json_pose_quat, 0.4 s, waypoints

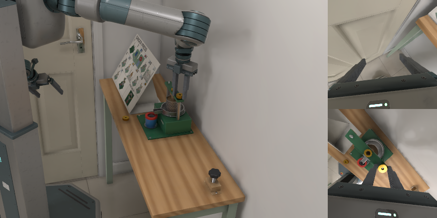R 446 -468 207, 0 0 -100, 4 -100 0, 40. L 317 284 -12, 58 6 -81, 47 -84 27, 128. Base. Camera -865 -1281 1059, 71 48 -52, 59 -81 5
{"right": {"position": [0.446, -0.468, 0.207], "rotation": [0.002, -1.000, -0.019, 0.002], "gripper": 0.040}, "left": {"position": [0.317, 0.284, -0.012], "rotation": [0.057, 0.912, 0.274, 0.300], "gripper": 0.128}, "base": [0.000, 0.000, 0.000]}

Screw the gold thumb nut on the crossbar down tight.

{"right": {"position": [0.447, -0.469, 0.206], "rotation": [0.001, -0.920, 0.391, 0.000], "gripper": 0.023}}
